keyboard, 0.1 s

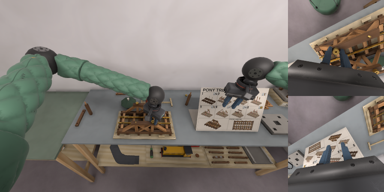R 434 434 388, 0 100 0, -96 0 28, 32. L 51 568 384, 0 100 -1, -78 0 63, 26. Base. Head 1 43. Camera 1596, 0 69 73, 100 0 0

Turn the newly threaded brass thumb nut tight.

L> a1 q12
